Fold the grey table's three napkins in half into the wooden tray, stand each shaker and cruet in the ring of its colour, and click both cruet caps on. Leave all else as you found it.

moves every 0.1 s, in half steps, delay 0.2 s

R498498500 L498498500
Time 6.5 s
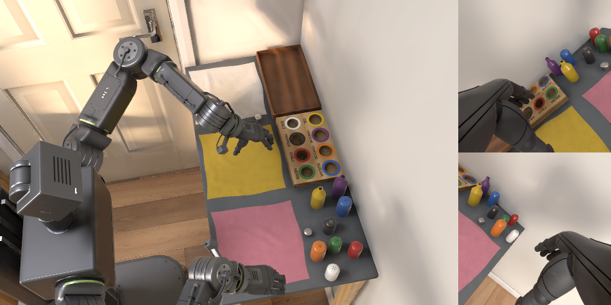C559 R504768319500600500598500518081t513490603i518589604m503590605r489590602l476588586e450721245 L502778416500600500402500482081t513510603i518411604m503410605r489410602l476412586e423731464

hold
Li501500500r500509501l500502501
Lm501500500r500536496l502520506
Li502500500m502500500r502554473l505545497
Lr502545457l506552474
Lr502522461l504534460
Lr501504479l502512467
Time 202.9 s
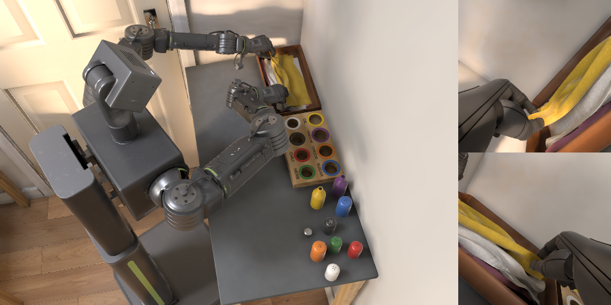C559 R527818493537590524587458525000t515552600i512563605m505539555r492536547l482535543e513755412 L520817542538589524411542481000t513463603i513451604m506462553r491464547l482465543e412767514

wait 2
Rt500503498m500499499r500500501 Lt501492497i502509497m500500501
Rt498490503i501490499m500499501l501499503 Lt500501500i501502499m500500502r500502502l501501503
Rt498475505i500494500m500498504r500499505l501498504 Lt499512502i499494501m500500505r500501504l501503504
Rt498474504i500496500m500498507r500498507 Lt499515502i499491501m500501505r500501505l500501504
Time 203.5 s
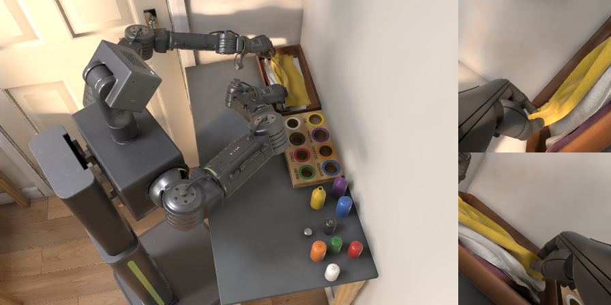C559 R526818493537590523587458525000t515552600i513562605m505539555r492536547l482535543e513754413 L520817542538589524411542481000t514463603i514451604m506462553r491464547l482465543e412767514

Rt499478501m500497505 Lt499515501r500501504l500501502
Rt500487500m500499503r500499504l500500501 Lt500508500m500500502r500500502l500500501
Rt500493500m500500502l500500501 Lt500503500m500500502r500500502l500500501
Rl500500501 Lr500500502l500500501
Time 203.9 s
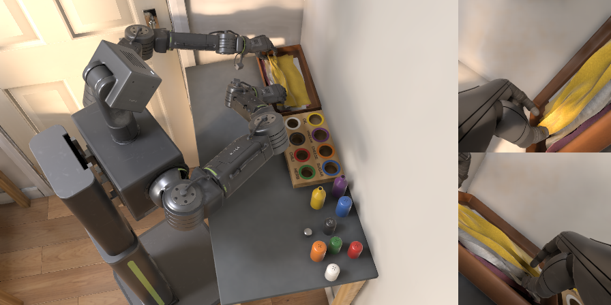C559 R526818493537590523587458525009t513525604i513558605m505536561r492534554l482533547e513754413 L520817542538589524411543481012t513478605i513443605m506463558r492466552l482467547e412767514

Rl500500501 Lm499500502l500500501
Rl500500501 Lm499500502r500500502l500500501
Rl500500501 Ll500500501
Rl500500502 Lm500500502r500500501
Ll501500501
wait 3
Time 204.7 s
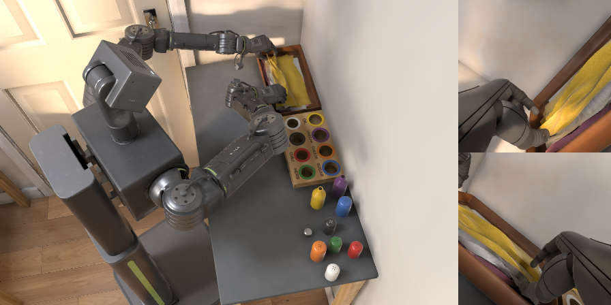C559 R526818493537590523587458525014t513520604i513558605m505536562r492533555l482533550e513754413 L520817542538589524411543481014t513479605i513442605m505463562r492466555l482467550e412767514

R498492496502500502500 L498492496502500502500
R498484496502500504500 L498486494502500504500
R496474494499498508500 L495474492499500510500
R492466493499498510500e513470493 L493468489499500514500
R485464493499500514500e510462495 L491462485499500516500
R477464492499500514500e506464500 L491460481499500516500e505452510
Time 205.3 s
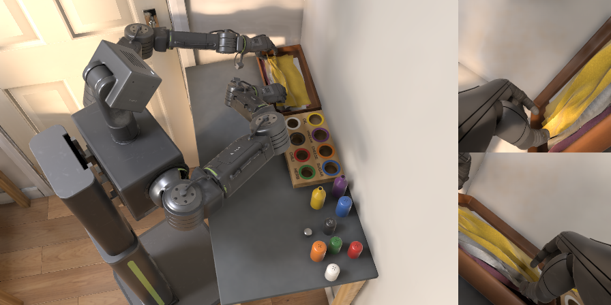C559 R526816493535591524588460525014t513520604i513558605m505536562r492533555l482533550e514753412 L520815541536590524411541481014t513479605i513442605m505463562r492466556l482467550e412765514

R479466492497500512500e504466500 L493460481499500514500
R485466493497498508500e504464498 L497462482497500510500
R491466489e506464496 L501464482497500508500
R493464485e507462492 L503466482
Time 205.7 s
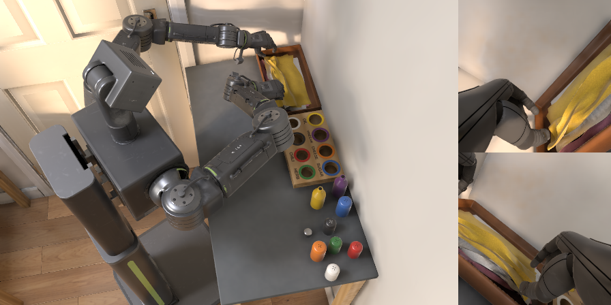C559 R523811492528593523590466526014t513520604i513558605m505536562r492533555l482533550e516747411 L518809539528593523408533481014t513479605i513442605m505463562r492466556l482467550e412758516

R496466480500498502500e509462491 L504466480500502504500
R496464478500498502500e511462487 L504466480500500504500
R498464474498498502500e511458485 L506466480500500506500
R500462470498498502500e509450485 L506468480
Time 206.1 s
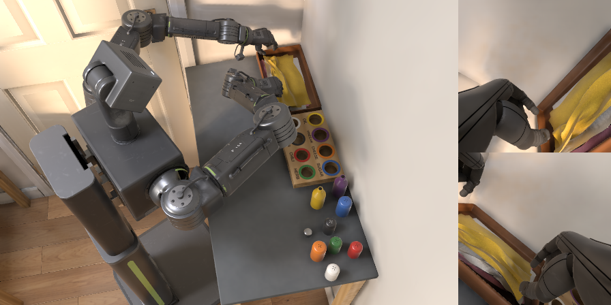C559 R521806490526594523591468527014t513520604i513558605m505536562r492533555l482533550e517741411 L519804537525594522406530481014t513479605i513442605m505463562r492466556l482467550e412754517

R503462466498498502500e507442483 L509468483500500504500
R503464464e506438480 L509472483500500504500
R505468466500498502500e501442484 L509474485500500504500
R504476472e499454488 L507480487
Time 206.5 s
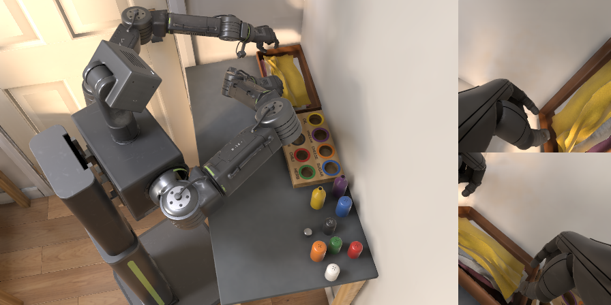C559 R521800486525594522591469529014t513520604i513558605m505536562r492533555l482533550e519733408 L520799534523595522406527481014t513479605i513442605m505463562r492466556l482467550e413751517

R501484482 L505488490
hold
hold
hold
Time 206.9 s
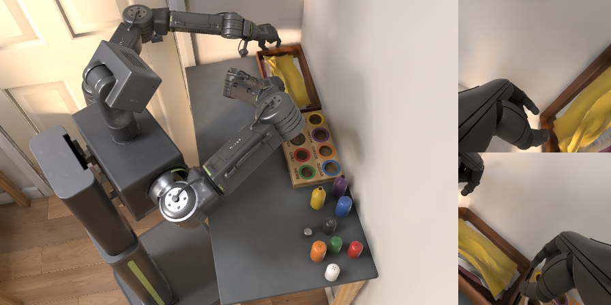C559 R522796482524594523591470529014t513520604i513558605m505536562r492533555l482533550e519725405 L521796532521595522405525480014t513479605i513442605m505463562r492466556l482467550e415750517

hold
hold
R510500503498500500500t500505500i500496500
R521502510
R538508521496502498500i500495500
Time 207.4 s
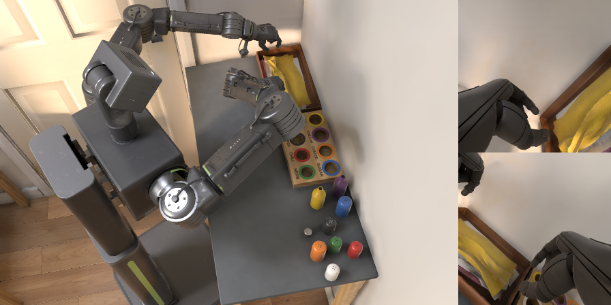C559 R522796482524594522591470529014t513521604i513558605m505536562r492533555l482533550e519724405 L521796532521595522405525480014t513479605i513442605m505463562r492466556l482467550e415750517

R548512528496502498500t499504500i500495500
R556516532494502496500t499504500i500495500
R556520532494502496500t500504500i501495500e499550514
R556524530494502496500t500504500i500495500e501562512
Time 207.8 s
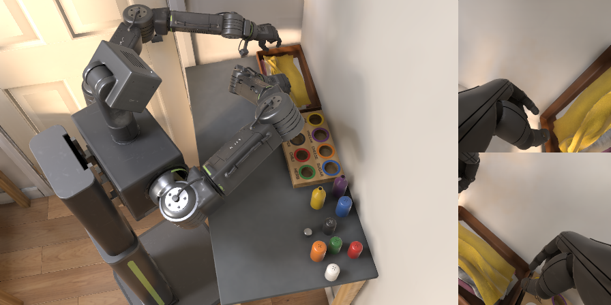C559 R528797485525595520591470529005t513526604i513552605m505536562r492533555l482533550e519726406 L521796532521595522405525480014t513479605i513442605m505463562r492466556l482467550e415750517

R552528528494502496500t500504500i500495500e501568508
R550532524494502496500t500504500i500495500e497570512
R548534524494502496500t500505500i501495499e493572513 Le504502498
R546536522t500505500e489570513
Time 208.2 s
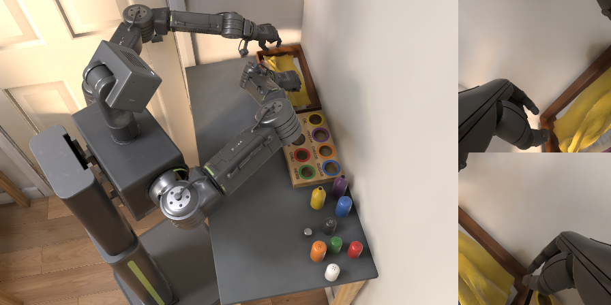C559 R537801491527595516591470530000t512531604i513546606m505536563r492533555l482533550e519734408 L521796532521595522405525480014t513479605i513442605m505463562r492466556l482467550e415750517

R546540522498502498500t500503500e485574511
R545546518498502498500t501505498i501494498m500500499r500500499l500500499e479572516
R541552515m500500498r500500498l500500498e475576514
R531558510498500498500m500500497e471574514
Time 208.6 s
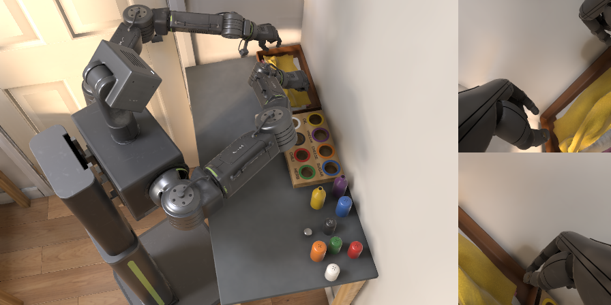C559 R544807495528595513591469529000t512534605i514544605m505536563r492533555l482533550e517745410 L521796532521595522405525480014t513479605i513442605m505463562r492466556l482467550e415750517

R520560506m500500497r500500498l501500498e471570510
R510554501r500501498l501500498e473558508
R504542496t500504499m500500498e479546506
R502526496l500501499
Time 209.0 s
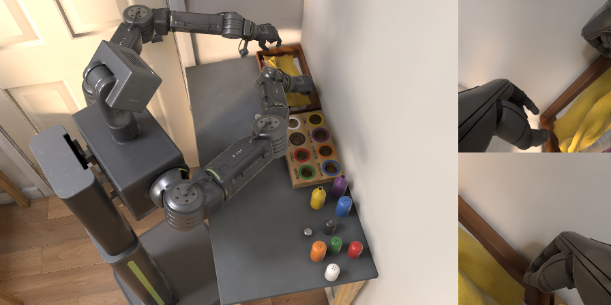C559 R549817497529595511590469530000t513534604i514543605m505536559r492533553l482533548e513756412 L521796532521595522405525480014t513479605i513442605m505463562r492466556l482467550e415750517

R500512496r500501499
Ri501496499
hold
hold
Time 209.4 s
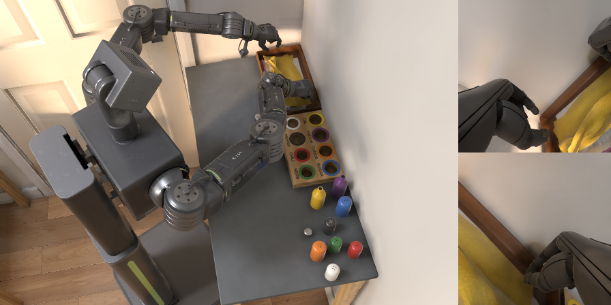C559 R550821497529595512590469530000t512533605i514542605m505536558r492535551l482534547e511762412 L521796532521595522405525480014t513479605i513442605m505463562r492466556l482467550e415750517

hold
R500500496
R502502496
R502504496
R504504498
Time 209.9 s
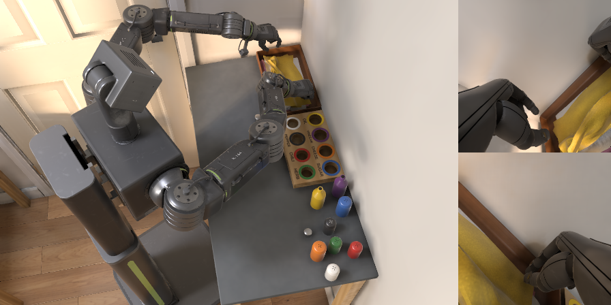C559 R550821497529595512590469530000t512533605i515542605m505536558r492535551l482534547e511762412 L521796532521595522405525480014t513479605i513442605m505463562r492466556l482467550e415750517

hold
R502500496
R500500496t500504498
hold
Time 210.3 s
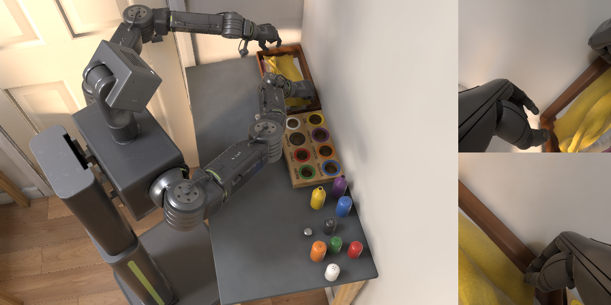C559 R551822497529595512590469530000t512533605i515542605m505536558r492535551l482534547e510763413 L521796532521595522405525480014t513479605i513442605m505463562r492466556l482467550e415750517

R500502496
hold
hold
R498500496
hold
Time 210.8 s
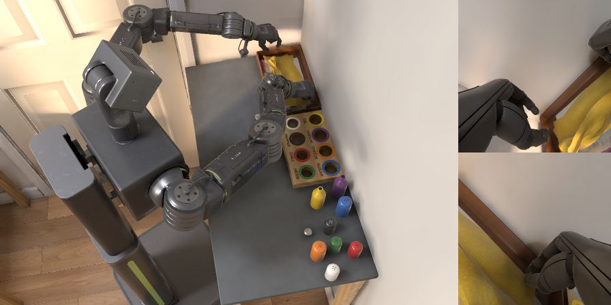C559 R551823497529595512590469530000t512533604i515542605m505536558r492535551l482534547e510763413 L521796532521595522405525480014t513479605i513442605m505463562r492466556l482467550e415750517

R498500496
Rt501507498i501493497m500501499r500500499l500500499
Rm500500498r500500498l500500498
Rm500500498
Rt501508498i500493497m500500498r500501498
Rm500501498
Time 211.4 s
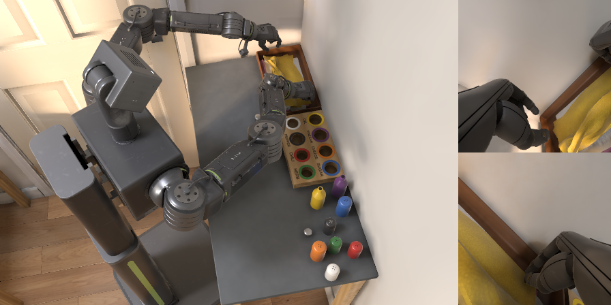C559 R551823497529595512590469530000t512533604i515541605m505537557r492535550l482534546e510763413 L521796532521595522405525480014t513479605i513442605m505463562r492466556l482467550e415750517

Rl500501499
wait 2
R498500498
hold
R498502496
R500502496
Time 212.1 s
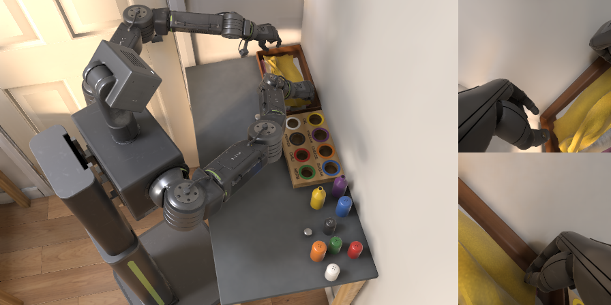C559 R551823497529595512590469530000t512534604i514542605m505538554r492536548l482535544e510763413 L521796532521595522405525480014t513479605i513442605m505463562r492466556l482467550e415750517

hold
R500500496
hold
hold
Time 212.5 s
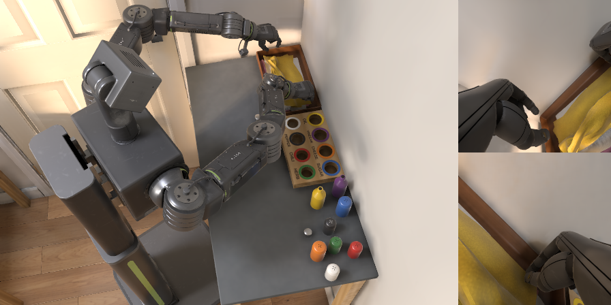C559 R551823497529595512590469530000t512534604i514542605m505538554r492536548l482535544e510764413 L521796532521595522405525480014t513479605i513442605m505463562r492466556l482467550e415750517

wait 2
R498500496
R496498496
R494498494
R492500493
R491500493
R491498493
R491498493
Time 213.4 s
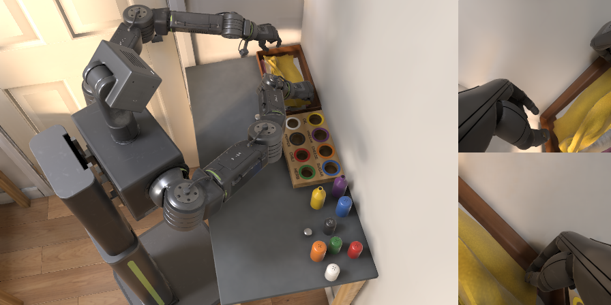C559 R550823497529595512590469529000t512535604i514542605m505538554r492536548l482535544e510764413 L521796532521595522405525480014t513479605i513442605m505463562r492466556l482467550e415750517

R491500493
R490500495
R491498493
R491498493
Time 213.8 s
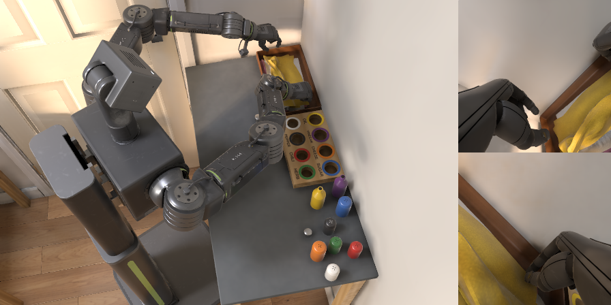C559 R549823497529595512590469530000t512535604i514542605m505538554r492536548l482535544e511763412 L521796532521595522405525480014t513479605i513442605m505463562r492466556l482467550e415750517

R491500493
R492500493
R491500493
R491498493
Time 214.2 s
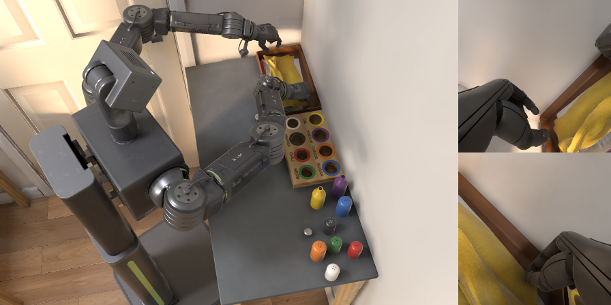C559 R547823496529595512590469529000t512535604i514542605m505538554r492536548l482535544e512763411 L521796532521595522405525480014t513479605i513442605m505463562r492466556l482467550e415750517

R490498495
R492498495
hold
hold
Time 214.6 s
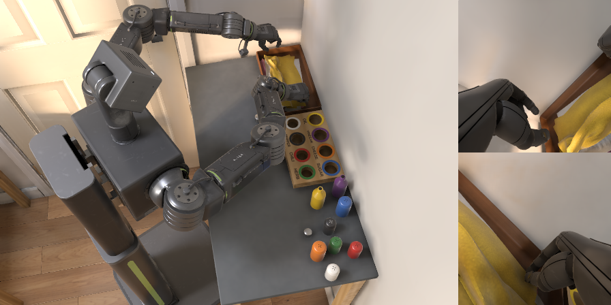C559 R546823495529595512590469530000t512535604i514542605m505538554r492536548l482535544e512763411 L521796532521595522405525480014t513479605i513442605m505463562r492466556l482467550e415750517

hold
hold
R498486496
R498474496e506500494
R498454494e515486491
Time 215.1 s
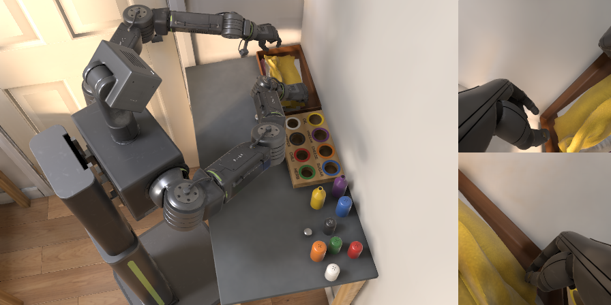C559 R546823495529595512590469530000t512535604i514542605m505538554r492536548l482535544e512763411 L521796532521595522405525480014t513479605i513442605m505463562r492466556l482467550e415750517

R499442490e521476490
R499432482
R496432472
R497444466t501504499i501495499
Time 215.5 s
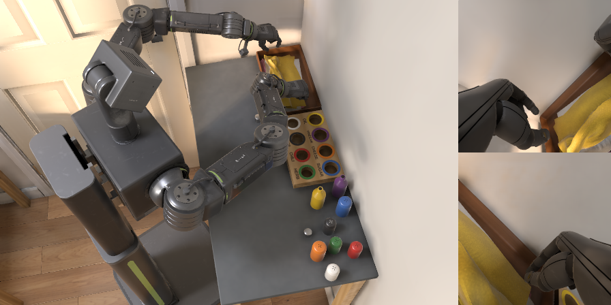C559 R545818495529595512590469530000t512535604i514542605m505538554r492536548l482535544e515761409 L521796532521595522405525480014t513479605i513442605m505463562r492466556l482467550e415750517

R497456466t501503499m500499501r499499501l500499501
R498474476m500499502
Rr500499502l501499502
hold
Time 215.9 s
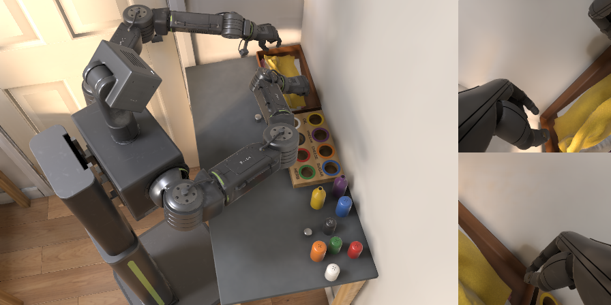C559 R545809491529595512590469530000t512534604i514543605m505537555r492536549l482535544e521756404 L521796532521595522405525480014t513479605i513442605m505463562r492466556l482467550e415750517

R498498496t501504498m500500501
Ri501496498
hold
R496500498500502502500t501502499i500499499m500500501r500500501 L500500498500500502500t500502500i500499500
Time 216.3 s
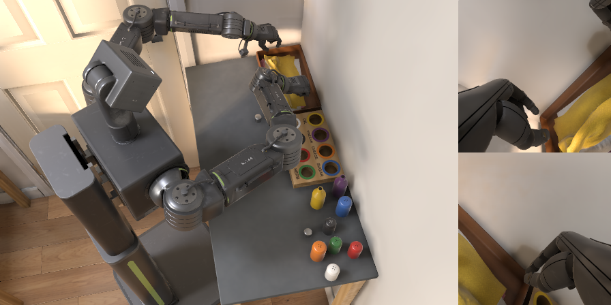C559 R545807489529595512590469530000t512533604i514542605m505537557r492535550l482534546e522755403 L521796532521595522405525480014t513479605i513442605m505463562r492466556l482467550e415750517

R492502499500502504500t501494500i499508501m500500503r500500502l500500501 L500506500500500504500
R486504501501502510500t500485500i498518501m500500505l500500502 L500516504498500506500
R480508502501504514500t500482501i498520501l500500503e493494508 L501526508495502510500
R474510502503504518500t500487500m500500502r500500502e493494513 L501534512495502512500
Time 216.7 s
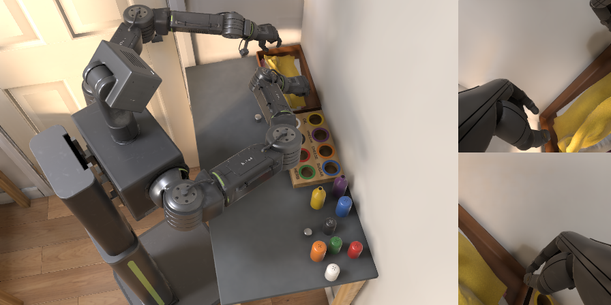C559 R544807489528595511591470529000t513531604i514545605m505537559r492535552l482534546e522755403 L521796532520596521405524480016t512481605i513441605m505463562r492466556l482467550e415750517

R472512504502506520500m500500501e491490513 L503538512495502514500
R470512504502506522500t500498500e491494513 L503538514495500514500
R470512504500506522500r500500501l500499501e489494515 L503538512493500513500
R470510504500506522500e489494515 L503538512493500513500
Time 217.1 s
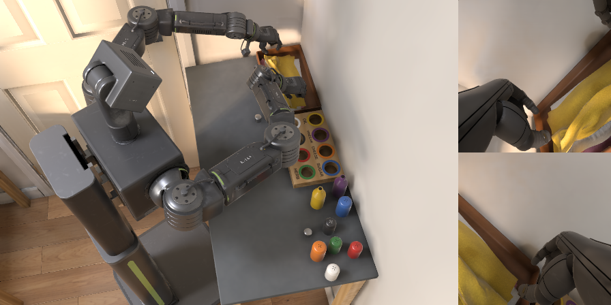C559 R540809490519598512594479526021t512516604i513563606m505537562r492535554l482534549e521755405 L521802535514597518403517481017t512481605i513441605m505463562r492466556l482467550e418751516

R472510504500506520500e489496513 L501538512495500512500
R474510502503504518500t500501500i500499499r500499501e493498511 L501534512495500512500
R478510500503504516500e495494508 L501528510497500510500
R484506501e496494506 L502518506
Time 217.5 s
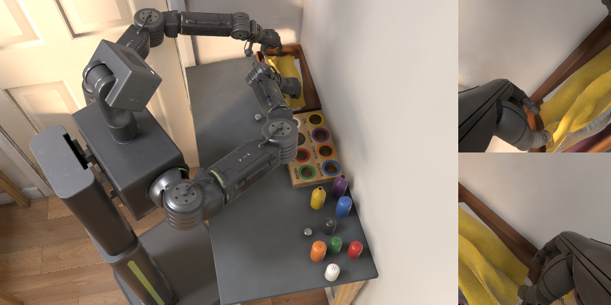C559 R535811491507599512597490523022t512515604i513563606m505537562r492534554l482533550e519753406 L522809537507599514402509480017t512481605i513441605m505463562r492466556l482467550e423752515

hold
L498502498500500502500
R498498496500500502500
hold
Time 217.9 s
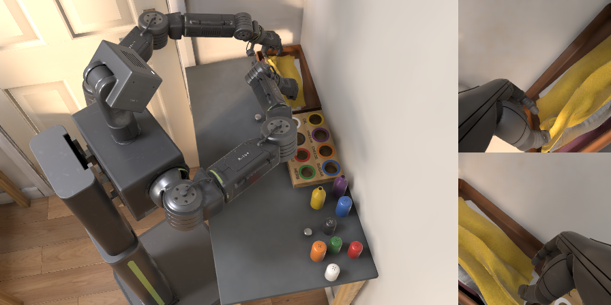C559 R532813492502599513598495522021t512516604i513562605m505537562r492534555l482533550e519752407 L522812539503599513402506480017t512481605i513441605m505463562r492466556l482467550e426754514

R500498496
hold
hold
L500498498
hold
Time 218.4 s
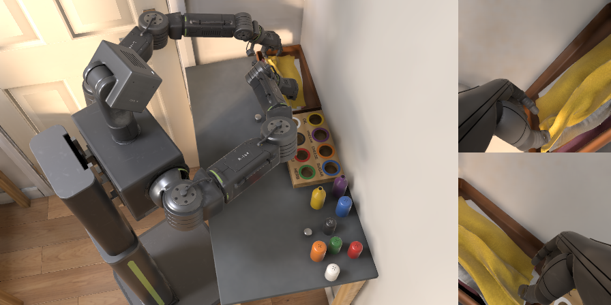C559 R532813492501599513598496522021t513516604i513562605m505537562r492534555l482533550e519752407 L522812539503599513402505480017t512481605i513441605m505463562r492466556l482467550e426754514

L500498498
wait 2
R496500498t500504500i500496500 L498500498t500499500
R492500499e493496509 L498502498
R488502499498498500500t500503500i500498500e493494508 L496504498498502500500
R486502499498498502500t500503500i500498500e493494508 L496506498498502502500
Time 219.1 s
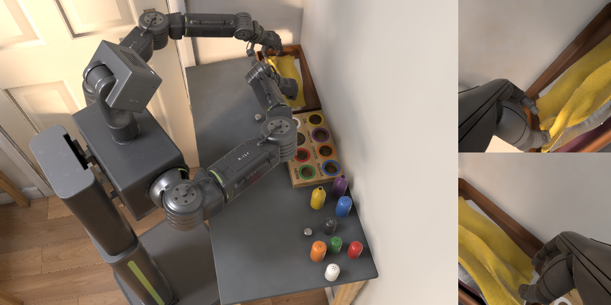C559 R532813492501599513598496522018t513518604i513561605m505536562r492534555l482533550e519752407 L522812539503599513402505480016t512481605i513441605m505463562r492466556l482467550e426754513

R486504499t500501500i499500500 L494508498
R486504499498498502500t500503500i500497500 L496508498500502502500
R488506499498496502500t500499500i500499500 L496508496500504502500
R488508499t500499500 L496508496498504502500
